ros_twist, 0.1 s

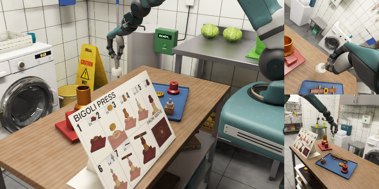R 674 33 266, 0 0 -100, 100 3 0, 14, tips 15 32 124, 22 60 125, 4 61 125. Base. Camera -86 809 617, 56 -70 -44, -78 -63 3

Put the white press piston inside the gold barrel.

twist: {linear: {x: -0.003, y: 0.231, z: 0.050}, angular: {x: 0.00, y: 0.00, z: 0.38}}
gripper: {position: 0.000}
thumb: {thumb_x: 0.000, thumb_y: 0.000, thumb_z: 0.000}
index: {index_x: 0.000, index_y: 0.000, index_z: 0.000}
middle: {middle_x: 0.000, middle_y: 0.000, middle_z: 0.000}
cmd_vel: {linear: {x: 0.000, y: 0.000}, angular: {z: 0.00}}
